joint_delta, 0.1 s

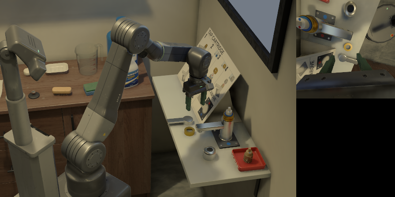R joints 7 39 75 0 66 -76, 590 -127 1016, 0 0 -100, -94 35 0, 64. Torso joints 488. Base. Camera -775 -910 2183, 64 49 -59, 61 -79 1

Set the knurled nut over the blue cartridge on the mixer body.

R485529544499428671500 B500500500
